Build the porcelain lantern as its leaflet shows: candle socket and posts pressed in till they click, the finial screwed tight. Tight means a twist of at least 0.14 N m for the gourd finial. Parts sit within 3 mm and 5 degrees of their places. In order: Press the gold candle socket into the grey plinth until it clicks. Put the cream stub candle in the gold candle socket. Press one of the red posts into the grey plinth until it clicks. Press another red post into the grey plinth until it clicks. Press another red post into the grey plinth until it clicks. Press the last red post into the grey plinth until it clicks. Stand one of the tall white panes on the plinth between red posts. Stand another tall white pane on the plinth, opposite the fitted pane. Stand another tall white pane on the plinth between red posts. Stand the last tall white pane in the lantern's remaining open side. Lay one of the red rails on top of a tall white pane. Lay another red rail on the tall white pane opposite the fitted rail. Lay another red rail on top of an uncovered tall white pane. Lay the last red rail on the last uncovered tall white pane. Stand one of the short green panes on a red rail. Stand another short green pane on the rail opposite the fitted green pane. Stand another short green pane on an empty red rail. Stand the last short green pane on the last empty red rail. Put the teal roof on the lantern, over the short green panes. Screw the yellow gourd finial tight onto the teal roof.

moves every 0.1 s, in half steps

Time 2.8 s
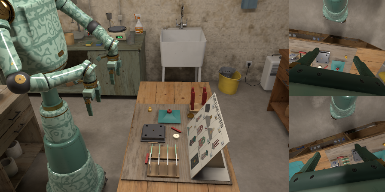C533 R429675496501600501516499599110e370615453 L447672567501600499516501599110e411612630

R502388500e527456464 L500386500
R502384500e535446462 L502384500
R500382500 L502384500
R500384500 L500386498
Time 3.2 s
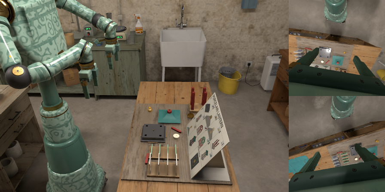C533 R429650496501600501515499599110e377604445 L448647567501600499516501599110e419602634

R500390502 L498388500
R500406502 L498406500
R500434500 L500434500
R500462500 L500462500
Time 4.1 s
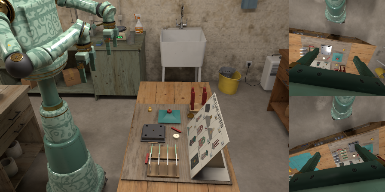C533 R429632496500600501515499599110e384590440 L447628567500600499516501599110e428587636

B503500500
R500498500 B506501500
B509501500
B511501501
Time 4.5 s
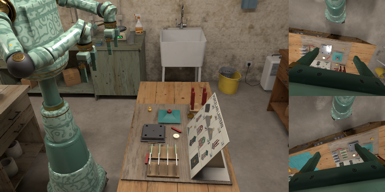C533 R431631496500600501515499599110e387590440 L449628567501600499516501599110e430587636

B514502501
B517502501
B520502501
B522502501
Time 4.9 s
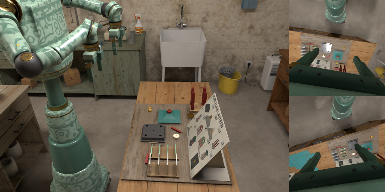C533 R439631496500600501515499599110e395590440 L457628567501600499515501599110e437587636

B523503501
B524503501
B526503501
B527503501
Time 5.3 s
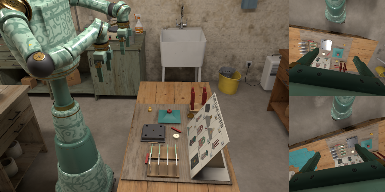C533 R448632496500600501515499599110e406590440 L466628567500600499515501599110e448587635

B527503501
R500500500 B528503501
B528503501
B527503501
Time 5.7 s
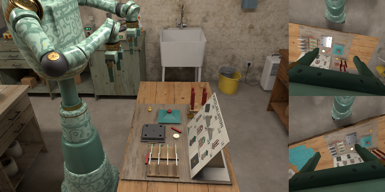C533 R462632496500600501514499599110e418590439 L480628566500600499515501599110e460587635

B526503501
B525503501
B524503501
B522502501
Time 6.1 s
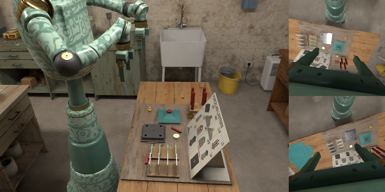C533 R473632496500600501514499599110e430590439 L491628566500600499514501599110e470587635

B520502501
B518502501
B515502501
B513501501
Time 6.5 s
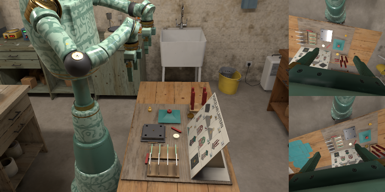C533 R481632496500600501514499599110e438590439 L498628566500600499514501599110e478587635

B510501500
B507501500
hold
hold
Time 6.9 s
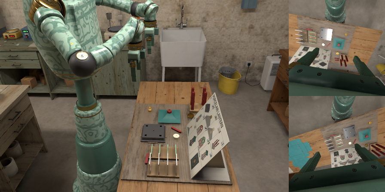C533 R485632496500600501514499599110e441590439 L502628566500600499514501599110e481587635

hold
hold
hold
hold
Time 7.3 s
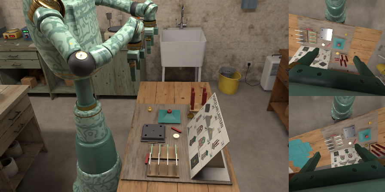C533 R485632496500600501514499599110e441590439 L502628566500600499514501599110e481587635

hold
R498504500e502496498 L498504500e503496504
R498510500e505494493 L498510500e507492505
R498516500e506498491 L498516500e509494506
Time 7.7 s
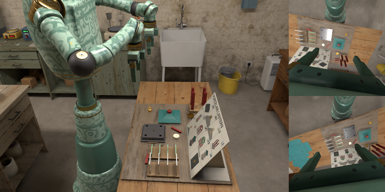C533 R485633496500600501514499599110e442590438 L502630566500600499514501599110e482587636

R500524500e504504491 L500522500e507502507
R500530500e505512493 L500528502e505510505
R500534500e503520495 L500536502e505518505
R498540500e503526495 L498542500e505522503
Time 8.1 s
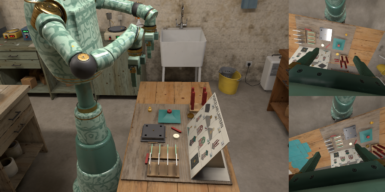C533 R485639496500600500514500599110e443592437 L502636566500600499514500599110e483589637

R498546500e501530496 L498546500e505528503
R500550500e501532496 L500548500e502532502
R500542500e502530498 L500542500e502530502
R500536500e502528498 L500536500e504526501
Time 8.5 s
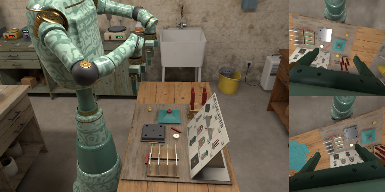C533 R485650496500600500514500599110e443599436 L502646566500600499514501599110e484595637

R498536500e502530498 L498536500e504528501
R498538500e502532498 L498538500e502530502
R498536500e502532498 L498538500e502530502
R500534500e504530497 L500534500e504530501
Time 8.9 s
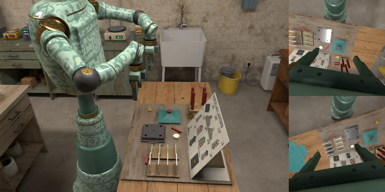C533 R485658496500600500514500599110e443606436 L502655566500600499514500599110e485601637

R500542500e504534497 L500540500e504534501
R500546500e502538498 L498546500e502536502
R500540500e502536498 L500540500e502534502
R498540500e502536498 L500538500e502534500
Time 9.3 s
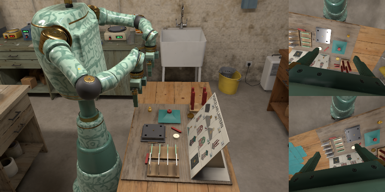C533 R485667496500600500514500599110e444614435 L502664566500600499514501599110e485609638

R498540500e502536498 L498540500e502534502
R500538500e504534497 L498540500e504534501
R500540500e504536497 L500542500e504536501
R498542500e504538497 L500542500e504538501
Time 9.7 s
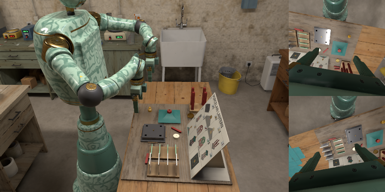C533 R485676496500600500514500599110e445622435 L502673566500600499514500599110e486617638

R498544500e504538497 L500542500e504538501
R500546500e504540499 L498546500e504538501
R500542500e504540499 L498542500e504538501
R500542500e504540497 L500542500e504538501
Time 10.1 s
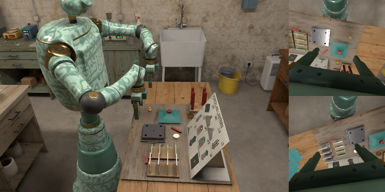C533 R485686496500600500514500599110e445630434 L502683566500600499514500599110e487625638

R500544500e504540497 L500544500e504538501
R498542500e504538497 L498542500e504538501
R498542500e504538497 L498542500e504536501
R500540500e504538497 L500540500e506536499
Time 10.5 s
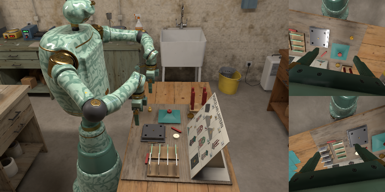C533 R485696496500600500514500599110e446639434 L502693566500600499514501599110e488633638

R500540500e506538497 L500540500e506536499
R498542500e506538497 L500542500e506538501
R498542500e506538497 L500542500e506538501
R500542500e506538497 L498542500e506536501
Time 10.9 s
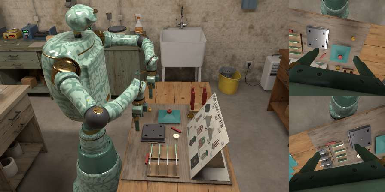C533 R485705496500600500514500599110e447647433 L502702566500600499514501599110e489642638

R500540500e506538497 L498540500e506534501
R498542502e506538497 L500542500e508536500
R498542502e507538497 L500542500e508538500
R500540500e507538497 L500540500e508536500
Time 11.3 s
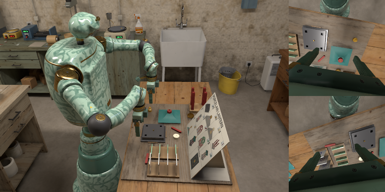C533 R485714496500600500514500599110e449656432 L502711566500600499514501599110e491650638

R500540498e506538497 L498540500e508536500
R500540500e506536497 L498540500e508534500
R498538500e507534497 L500538500e508532500
R498536500e507532497 L500536500e510530500
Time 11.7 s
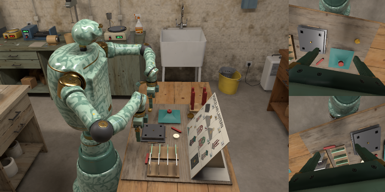C533 R485723496500600500514500599110e450664432 L502720566501600499514501599110e493657638

R498534500e507532497 L498534500e510530500
R500530500e509530496 L500530500e510526500
R500526500e509526494 L500526500e510522500
R500518500e507518497 L498518500e508514500
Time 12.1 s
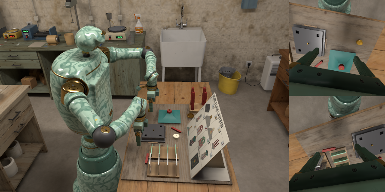C533 R485730496500600500514500599110e452670431 L502727566501600499514501599110e495663638

R498512500e506508497 L498510500e506504499
L498504500e502496502
hold
hold
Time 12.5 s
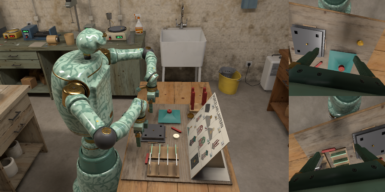C533 R485731496500600500514500599110e453671430 L502728566501600499514501599110e496663638

hold
hold
L521498502500496498496
L544494506499492496489
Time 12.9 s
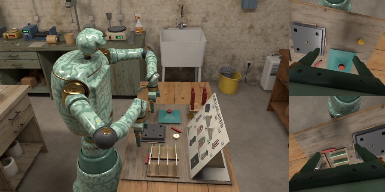C533 R485731496500600500514500599110e453671430 L505728567501600499512501599099e496663639

L573492511499486492500
L594490515500482488492
L607488517500480488500
L608488514500480488492
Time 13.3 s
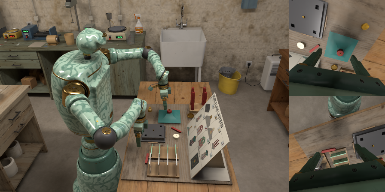C533 R485731496500600500514500599110e453671430 L526726570509600499499501600083e496662638

L613488515501480486500
L611486518501480486491
L611486518501480486500
L611490516503480485492
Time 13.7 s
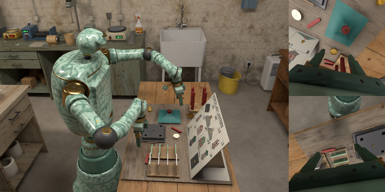C533 R485732496500600500514500599110e453671430 L550723573518598503484500599066e498661632

L603504515503480485500
L592522513503482485500
L565548510502488489500
L534568506
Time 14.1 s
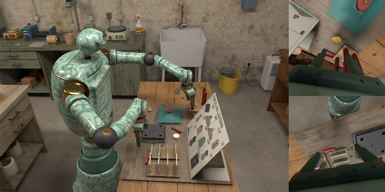C533 R485732496500600500514500599110e453671430 L567730576524597507472500596066e500666620

L513582502
L502582500
L498566498
L498548500
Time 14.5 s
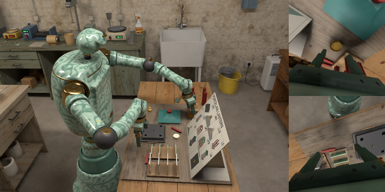C533 R485732496500600500514500599110e453671430 L568745576524597507472500596066e499675615

L498526500
hold
L500500500
hold
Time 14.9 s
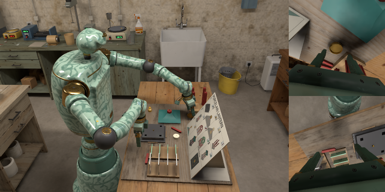C533 R485732496500600500514500599110e453671430 L568748576525597507473500596066e498677614

hold
hold
L499510494500500500489
L500522490
L500526492
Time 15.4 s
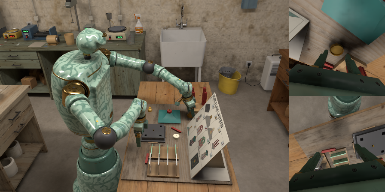C533 R485732496500600500514500599110e453671430 L569751575525597507473500596055e498678612

L500524498
L500516500
L500506500
hold
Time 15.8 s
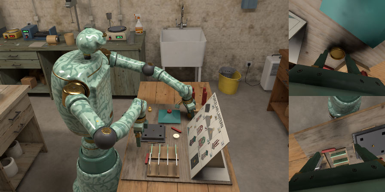C533 R485732496500600500514500599110e453671430 L569754574525597507473500596055e497680609

hold
L498498500500500500460
L498498500500500500460
L500500500500500500460
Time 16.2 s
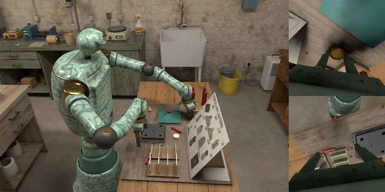C533 R485732496500600500514500599110e453671430 L569754574525597507473500596045e497680610

L500500500500500500490
L500500500500500500490
L500498500500500500490
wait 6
L498498500
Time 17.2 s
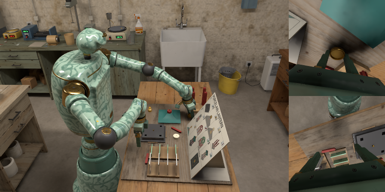C533 R485732496500600500514500599110e453671430 L569754574525597507473500596045e497680609

hold
hold
L498474500
L493450497500504500500
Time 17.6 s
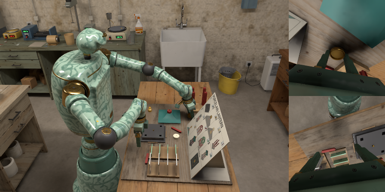C533 R485732496500600500514500599110e453671430 L569754574525597507473500596045e498679611

L470446479500520500500e507468546
L441454458500536500500e504470554
L418468444500550502500
L404482435498558502500
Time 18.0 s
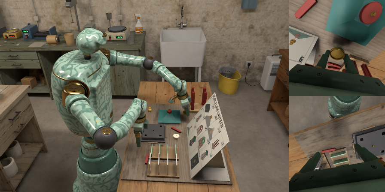C533 R485732496500600500514500599110e453671430 L558742567527596501497500600045e499673621

L397490430500562502500
L397492430500564502500
L397492430500564502500
L395490430498564502500
